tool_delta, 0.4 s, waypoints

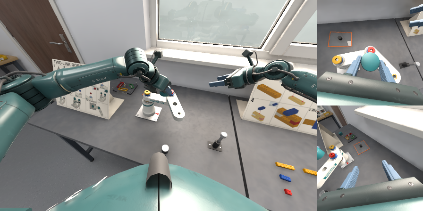R 281 301 467, -54 59 60, 74 -1 67, 68. L 26 302 402, 42 79 45, 73 0 -68, 50. Base. Head 0 45. Camera 549, 0 71 71, 100 0 0

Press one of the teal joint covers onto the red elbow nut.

R500500500 L516501515500500500490 B500500500
